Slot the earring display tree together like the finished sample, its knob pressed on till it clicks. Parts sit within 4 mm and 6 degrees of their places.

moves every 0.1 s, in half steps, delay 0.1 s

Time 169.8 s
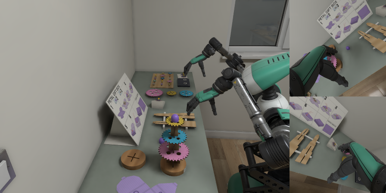C526 R576621574500600500403500524096t515488623i521606624m504606625r487607622l472604602e654616619 L562629469500600500597500476096t515512623i521394624m504394625r487393622l472396602e609624394

hold
R502496500 L502496500
R502486498e496496499 L502486500e495496503
R504472499e494488499 L504474499e495488503
R504462499500500502500e498474498 L504462499500500502500e497476504
R506456499e505464497 L506456499e504464501
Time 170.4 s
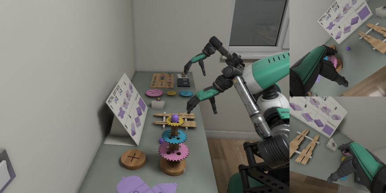C526 R576619574500600500403500524096t515488623i521606624m504606625r487607622l472604602e653615618 L562626469500600500597500476096t515512623i521394624m504394625r487393622l472396602e608623394

R504450499502500502500e505456493 L504450499e504458503
R502442498e502452490 L502444500500500500500e503456507
R500444498e502452490 L500446500e503458507
R500452500e505454493 L500452500e505456503
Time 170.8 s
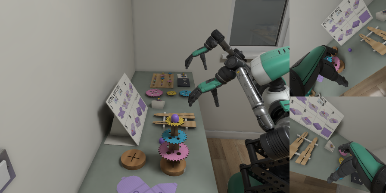C526 R577608574498600500403498524096t515488623i521606624m504606625r487607622l472604602e654606617 L563616468499600500597501476096t515512623i521394624m504394625r487393622l472396602e609615395

R502454502e509452494 L500452500e510454502
R502454500e509452494 L502452502e510454502
R500454500e510450492 L502452500e510454502
R498460500e509456494 L500460500e510460500
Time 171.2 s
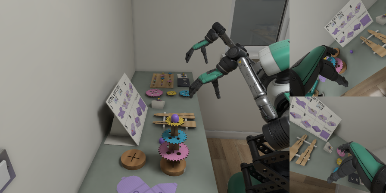C526 R577598574499600500403498524096t515488623i521606624m504606625r487607622l472604602e655597616 L563606468499600500597501476096t515512623i521394624m504394625r487393622l472396602e610606396

R498464500e507460493 L498464500e508464502
R500464500e505464495 L498466500e506468501
R500460500e507460493 L500458500e506462501
R502460500e507460493 L502460500e506462501
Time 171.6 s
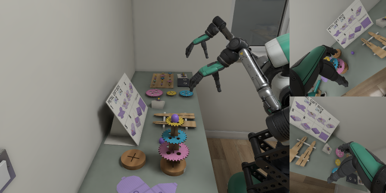C526 R577591574499600500403499524096t515488623i521606624m504606625r487607622l472604602e657588614 L563598468499600500597501476096t515512623i521394624m504394625r487393622l472396602e611598397

R502466500e505464495 L500464500e506468501
R500462500e505460495 L498462500e506464501
R498456500e507452493 L498456502e508456502
R498454500e508450491 L500454502e508456502
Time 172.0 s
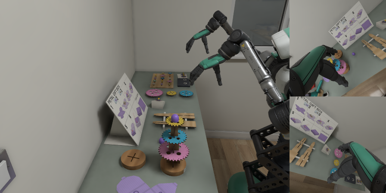C526 R577583574499600500403499524096t515488623i521606624m504606625r487607622l472604602e658580613 L563590468499600500597501476096t515512623i521394624m504394625r487393622l472396602e612591398

R500458500e505456493 L502458500e505462505
R500460500e505458493 L500460500e505464503
R498462502e505460495 L498460500e505466503
R498462502e504458493 L498460502e505464505
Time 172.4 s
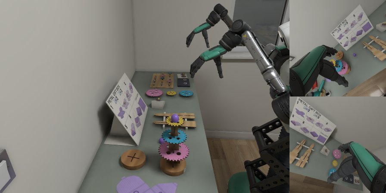C526 R577574574498600500403498524096t515488623i521606624m504606625r487607622l472604602e659571611 L563581468499600500597501476096t515512623i521394624m504394625r487393622l472396602e614582398

R500462500500500500500e503462495 L500462502e503466505
R500458500e502458492 L500460500e503466507
R500456500e502458492 L500456500e503466507
R500464500e503462495 L500464500e501470506
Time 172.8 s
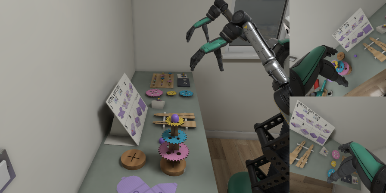C526 R576566574499600500403499524096t515488623i521606624m504606625r487607622l472604602e660563610 L563574468499600500597501476096t515512623i521394624m504394625r487393622l472396602e614575400

R498468500500500498500e501466496 L498466502e501472506
R498470502e503464496 L498468502500500498500e503472505
R498476502e502470498 L498474500e501476504
R500488500 L500488500e496494507
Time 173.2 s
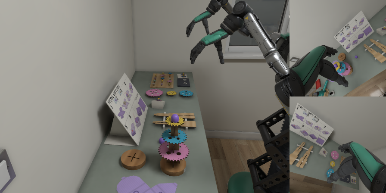C526 R576559574500600500403500524096t515488623i521606624m504606625r487607622l472604602e660555609 L562566469499600500597501476096t515512623i521394624m504394625r487393622l472396602e614569401

R500494500498500500500 L500496500
R498500500
L498496500
hold
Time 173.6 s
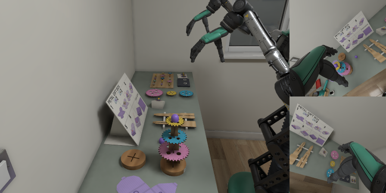C526 R576558574500600500403500524096t515488623i521606624m504606625r487607622l472604602e661554609 L562565468500600500597500476096t515512623i521394624m504394625r487393622l472396602e614568402

hold
hold
B502500496
B508498487
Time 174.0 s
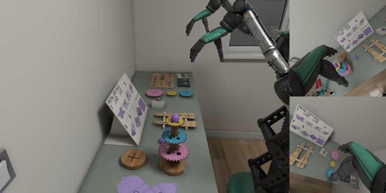C526 R576558574500600500403500524096t515488623i521606624m504606625r487607622l472604602e660554609 L562565469500600500597500476096t515512623i521394624m504394625r487393622l472396602e614568402

B517496474
B525494462
B531493451
B535492444
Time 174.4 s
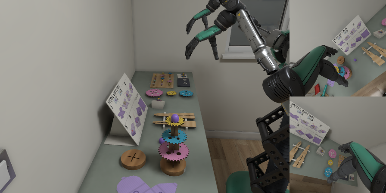C526 R577557583500600500405500530096t515488623i521606624m504606625r487607622l472604602e662554613 L557565478499600500596501470096t515512623i521394624m504394625r487393622l472396602e603568409

B538491439
B538491438
B537491439
R504498501 B535492444
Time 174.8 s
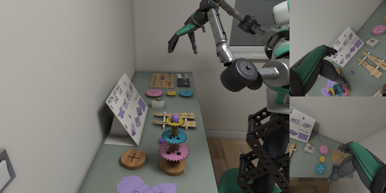C526 R578558609500600500411500545096t515488623i521606624m504606625r487607622l472604602e669554624 L541565509500600500589500455096t515512623i521394624m504394625r487393622l472396602e577568433

B531492450
B525494460
B518496472
B510499485
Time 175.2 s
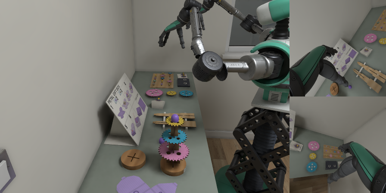C526 R584558631500600499418500557096t515488623i521606624m504606625r487607622l472604602e676554632 L533565538500600499582500443096t515512623i521394624m504394625r487393622l472396602e558568456

hold
hold
hold
hold
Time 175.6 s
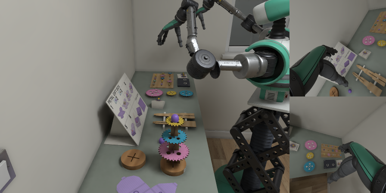C526 R585558634500600500420500560096t515488623i521606624m504606625r487607622l472604602e677554634 L532565542500600500581500441096t515512623i521394624m504394625r487393622l472396602e554568461

hold
hold
hold
hold
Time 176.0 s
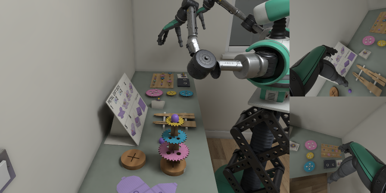C526 R585558634500600500420500560096t515488623i521606624m504606625r487607622l472604602e677554634 L532565542500600500581500441096t515512623i521394624m504394625r487393622l472396602e554568461

hold
hold
Li501500500r500511501l500502501
Li502500500m501500500r500542494l502524507
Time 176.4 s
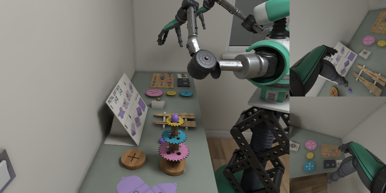C526 R586558634500600500420500560096t515488623i521606624m504606625r487607622l472604602e677554634 L532565542500600500581500441096t515512623i521394624m504394625r487393622l472396602e554568461

R500500500 L500500500m502500500r502564467l506554496
Li502500500r503553447l507562468
Lr502525452l504540454
Ll502514464
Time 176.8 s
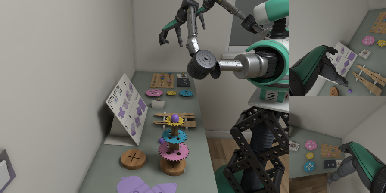C526 R585558634500600500420500560096t515488623i521606624m504606625r487607622l472604602e677554634 L532565542500600500581500441096t515512623i523394624m506394625r489456593l477448599e554568461

Lr500500493
Li500502501r500500498l501499493
L498506500500504498500t500494501i500509501m500506500
L494518501501510496500t500489501i500514501m500512500r500500499
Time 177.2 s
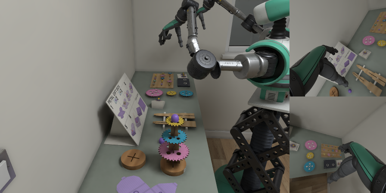C526 R585558634500600500420500560096t515488623i521606624m504606625r487607622l472604602e677554634 L532565542500600500581500441096t515512623i524395624m506394625r490460567l479462563e554568461

L488544500504518493500t500489501i500512500m500512500
L480574496506526489500t500488500i500510499m500512500
L475596491507528485500t500494500i500504500m500505500
L472602488507528483500t500494500i500504500m500505500
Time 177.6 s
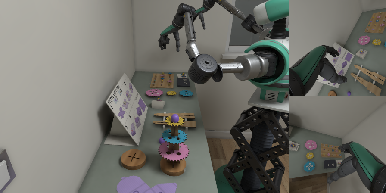C526 R586558634500600500420500560096t515488623i521606624m504606625r487607622l472604602e677554634 L530573542504600501573498432076t515500624i524410625m506407625r490460566l479461559e555573456

L474602489507528483500m500501500
L477602491507528483500t500492500i500505500m500503500r500500499
L482602490507528485500t500498500i500501500r500499500
L486604487507528487500t500495500i500502500m500503500r500500499e516522471
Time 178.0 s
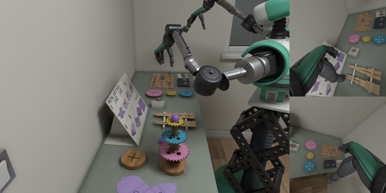C526 R585558634500600500420500560096t515488623i521606624m504606625r487607622l472604602e677554634 L526594540516599504558493419066t515494624i524414625m506411625r490460566l479461559e559581447

L493604484506530491500t500502500i500498500r500500501
L502602482505532493500
L514600480505534497500t500502500
L523598476504534501500
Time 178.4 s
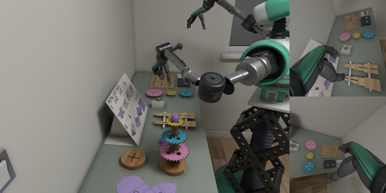C526 R585558634500600500420500560096t515488623i521606624m504606625r487607622l472604602e677554634 L525615537524597503539493408063t515492624i524414625m506414625r490460566l479461559e562586443

L527598475505532507500
L527598477504532511500
L525598478503528515500
L520600480502526519500r500500499
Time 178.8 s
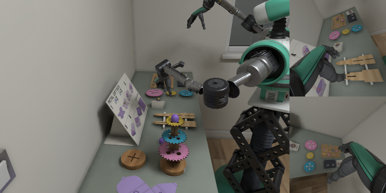C526 R585558634500600500420500560096t515488623i521606624m504606625r487607622l472604602e677554634 L529635532521598500517496401063t515492624i524414625m506414625r490460567l479461559e565590438

L518602481504524521500
L515604485504524523500
L513602486502520521500e507516497
L508598489501518515500e503520505
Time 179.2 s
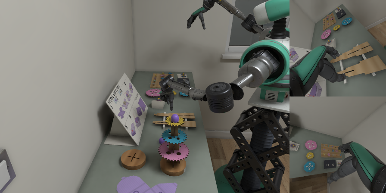C526 R586558634500600500420500560096t515488623i521606624m504606625r487607622l472604602e677554634 L533655528508600499499499400063t515492624i524414625m506414625r490460566l479461559e568593435

L503580495502514509500
L502558498501508504500
L502530500
L500512500
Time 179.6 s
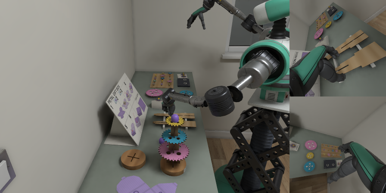C526 R585558634500600500420500560096t515488623i521606624m504606625r487607622l472604602e677554634 L533672527501600500489500401063t515492624i524414625m506414625r490460566l479461559e569598436

hold
hold
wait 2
L502516498
L504534499500502500500
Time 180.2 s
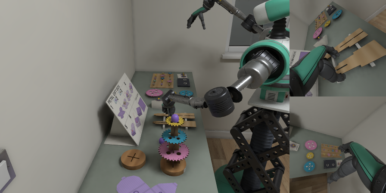C526 R585558634500600500420500560096t515488623i521606624m504606625r487607622l472604602e677554634 L533674527500600500489500401063t515492624i524414625m506414625r490460566l479461559e569598437

L505542497
L502532498
L500518500
hold
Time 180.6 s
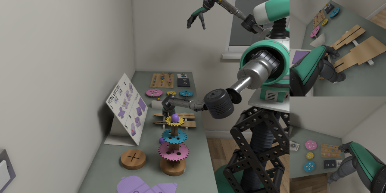C526 R585558634500600500420500560096t515488623i521606624m504606625r487607622l472604602e677554634 L534680526500600499488499401063t515492624i524414625m506414625r490460566l479461559e569601438

hold
Lt500497500i500503500m500503500
Lt500495500i500505500m500505500
Lt500495500i500505500
Lt500495500i500505500m501505500
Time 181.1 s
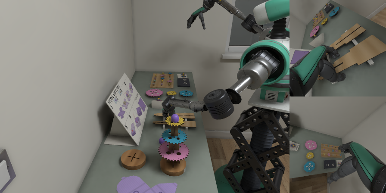C526 R586558634500600500420500560096t515488623i521606624m504606625r487607622l472604602e677554634 L534681527500600499488500401059t515490624i524416625m506416625r490460566l479461559e569602438

Lt500496500i500505500m501505500
Lt500496500i500505500m500505500
Lt500496500i500505500m500505500
Lt500496500i500505500m500505500
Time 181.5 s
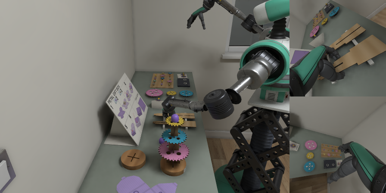C526 R586558634500600500420500560096t515488623i521606624m504606625r487607622l472604602e677554634 L534681527500600499488500401048t515485624i524422625m507422625r490460566l479461559e569602438

Lt500496500i500505500m500505500
Lt500496500i500505500m500505500
Lt500499500i500501500m500501500
Lt500494499i500502499m500502499r500500499l500500499
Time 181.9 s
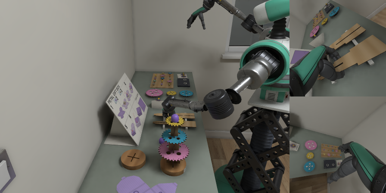C526 R586558634500600500420500560096t515488623i521606624m504606625r487607622l472604602e677554634 L534681527500600499488500401041t515483625i524427626m506427626r490460566l479461559e569602438

Lt500489498i499504499m500503498r500500497l500500497
hold
L500498500t501489499i499506500m500506499r500500497l501499497
L500492500t501490499i500506499r500500497l501499498
L500482500l501499498
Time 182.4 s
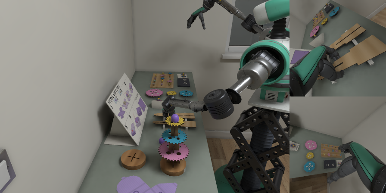C526 R585558634500600500420500560096t515488623i521606624m504606625r487607622l472604602e677554634 L534681527500600499488499401039t515482624i523427626m507427625r490460562l479460556e569602438

L500470500r500500497l500500498
L500462500
L500472500r500499497l500500498
L500488500
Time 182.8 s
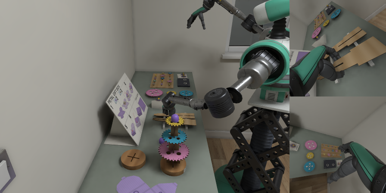C526 R585558634500600500420500560096t515488623i521606624m504606625r487607622l472604602e677554634 L534675527500600500488500401039t515482625i524428625m507428625r490460559l479460554e569599437

hold
Lr500499498l500499498
hold
L500488500498500500500
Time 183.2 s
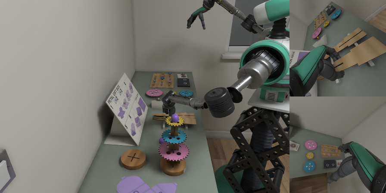C526 R585558634500600500420500560096t515488623i521606624m504606625r487607622l472604602e677554634 L534675527500600499488500401039t515482625i524428625m507428625r490459557l478459552e569599437

L500466500498498502500r499498499
L490444498495492507500
L475432491487484514500
L458428487482478519500
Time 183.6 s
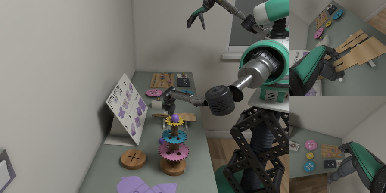C526 R585558634500600500420500560096t515488623i521606624m504606625r487607622l472604602e677554634 L533667526497600497492496400039t515482625i524428625m507428625r490457556l478459551e569596435

L442432484480476520500
L433438480478476518500
L429442478478476518500
L431446476478474520500
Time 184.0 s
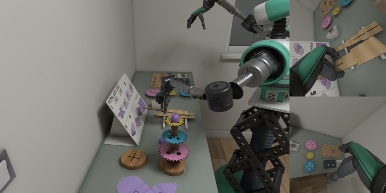C526 R586558634500600500420500560096t515488623i521606624m504606625r487607622l472604602e677554634 L520654522486597481510482402039t515482625i524428625m507428625r490457556l478459551e567592435

L436452475479476522500
L440458474479476522500
L445462471481476525500
L447468469481476525500
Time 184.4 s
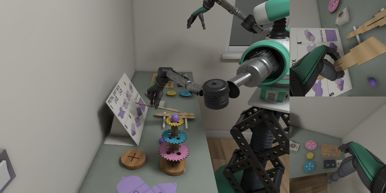C526 R586558634500600500420500560096t515488623i521606624m504606625r487607622l472604602e677554634 L507645516477591464530471409039t515482625i524428625m507428625r490457556l478459551e565591438

L450474465483478525500t502489498
L452478464483478525500
L457480461482478527500
L459482459482478527500
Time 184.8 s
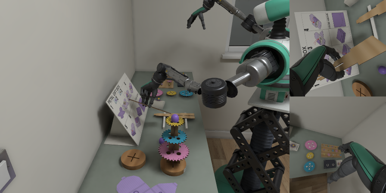C526 R585558634500600500420500560096t515488623i521606624m504606625r487607622l472604602e677554634 L497639508469581450549468419039t516482624i524427625m507428625r490457556l478459551e564590440

L460486455482480527500
L463488452482480527500
L464488444484480527500e501492494
L468490436484478529500
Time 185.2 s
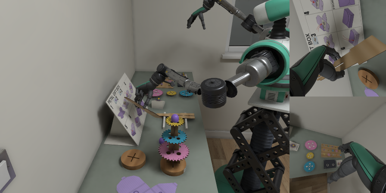C526 R585558634500600500420500560096t515488623i521606624m504606625r487607622l472604602e677554634 L489636498464568436566470431039t516482624i524427625m507428625r490457556l478459551e564590441

L469490429484478529500
L473496421484480527500
L475496411484480527500t499489498
L479498402484480529500
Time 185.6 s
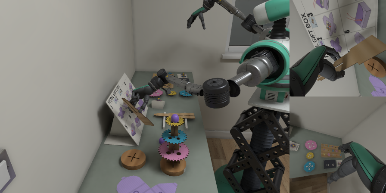C526 R585558634500600500420500560096t515488623i521606624m504606625r487607622l472604602e677554634 L483633483462553424580477445039t517482624i524427625m507428625r490457556l478459551e565589438

L484500397484480529500
L486502395484482527500
L487504393484482527500
L487514403484482527500
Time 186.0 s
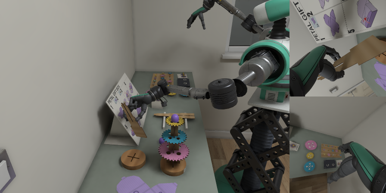C526 R585558634500600500420500560096t515488623i521606624m504606625r487607622l472604602e677554634 L480633462464537414590489458039t515482624i524427625m507427626r490457556l478459551e569587431

L489530422485480525500
L493542454488484520500
L496542481
L499530496497496504500
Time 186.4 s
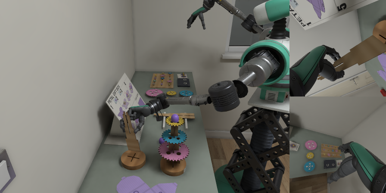C526 R585558634500600500420500560096t515488623i521606624m504606625r487607622l472604602e677554634 L478638448470523407595500469039t515482624i524427625m507427626r490457556l478459551e570589431

hold
hold
hold
L500500500
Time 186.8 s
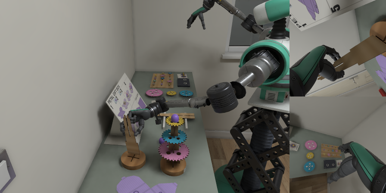C526 R586558634500600500420500560096t515488623i521606624m504606625r487607622l472604602e677554634 L478641448471522407595501470039t515482624i524427625m507427626r490457556l478459551e569591432

L500502500500500502500
L500506500493502503500
L502510500489504504500
L502512500
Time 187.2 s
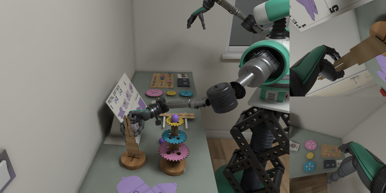C526 R585558634500600500420500560096t515488623i521606624m504606625r487607622l472604602e677554634 L478641448470519407595501469039t515482624i524427625m507427626r490457556l478459551e569592433

L502512500
L500508500500500502500
L500506498
hold
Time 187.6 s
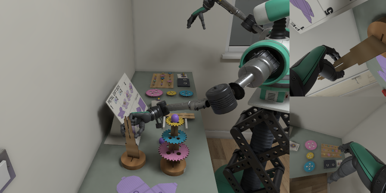C526 R585558634500600500420500560096t515488623i521606624m504606625r487607622l472604602e677554634 L478644448468517407595502468039t515482624i524427625m507427626r490457556l478459551e569593433

L499500494t502489498
L498500491
L498500491
L498500498496500501500
